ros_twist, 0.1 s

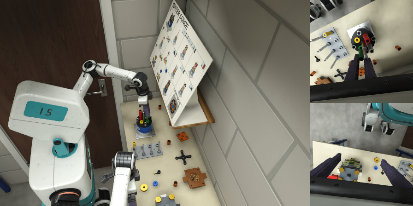R 295 -195 262, 0 0 -100, 0 100 0, 128. L 487 291 183, 13 -4 -99, 30 95 0, 14. Base. Camera 280 -642 1254, 18 67 -72, 97 -25 1

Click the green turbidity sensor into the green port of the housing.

right_twist: {linear: {x: 0.000, y: 0.000, z: 0.000}, angular: {x: 0.00, y: 0.00, z: 0.00}}
right_gripper: {position: 0.128}
left_twist: {linear: {x: 0.003, y: -0.007, z: -0.065}, angular: {x: 0.00, y: 0.00, z: 0.00}}
left_gripper: {position: 0.000}
cmd_vel: {linear: {x: 0.000, y: 0.000}, angular: {z: 0.00}}
